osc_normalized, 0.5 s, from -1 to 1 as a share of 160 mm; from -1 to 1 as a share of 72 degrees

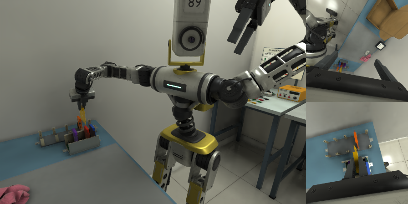R 314 -452 204, -9 -46 -88, -98 20 -1, 11. L 214 265 547, 31 -23 -92, 94 19 27, 110. Base. Camera 720 447 561, -69 -64 -33, -69 73 1

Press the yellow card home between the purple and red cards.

[0.187, 0.200, -0.270, 0.000, 0.000, 0.000, 1.00, 0.000, 0.000, 0.000, 0.000, 0.000, 0.000, -1.00, 0.000, 0.000, 0.000]
